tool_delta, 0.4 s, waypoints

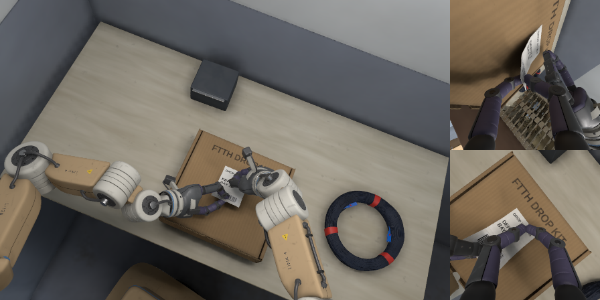R 126 933 282, -21 89 41, 89 0 46, 0, tips 0 -5 145, 0 8 146. L 78 930 216, 78 59 23, 35 -70 62, 0, tips 0 5 146, 0 -7 146. Base. Camera 1864, 8 93 35, 100 -9 0

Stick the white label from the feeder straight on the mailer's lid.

R494492525500500500500t500502499i500496498 L502491503t500493497i500510496 B500500500
